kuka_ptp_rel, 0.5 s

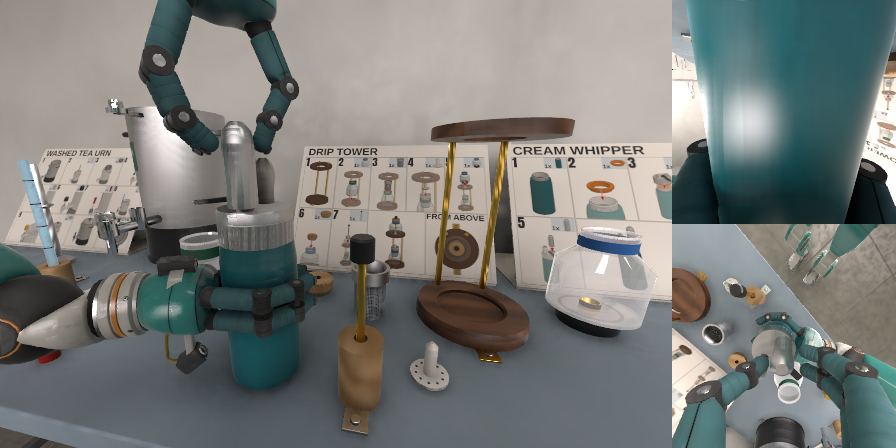R joints 121 23 -66 82 101 -100 -45, 421 104 255, 0 -1 -100, -68 74 -1, 32, tips 0 -25 145, 12 24 147, -12 25 147. L joints 89 68 -114 111 72 46 -96, 457 60 100, 35 -94 -1, 94 35 1, 33, tips 0 27 144, 12 -24 145, -12 -23 145. Torso joints 430. Base. Head 3 14. Camera 196 5 235, 97 5 -25, 5 -100 0

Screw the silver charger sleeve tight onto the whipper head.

R: PTP_REL {A1 0.22, A2 0.21, A3 -0.42, A4 0.50, A5 0.31, A6 0.73, A7 -61.30}
L: PTP_REL {A1 -0.12, A2 -0.13, A3 -0.04, A4 -0.12, A5 -0.01, A6 0.07, A7 0.00}
L: GRIP(18.3)
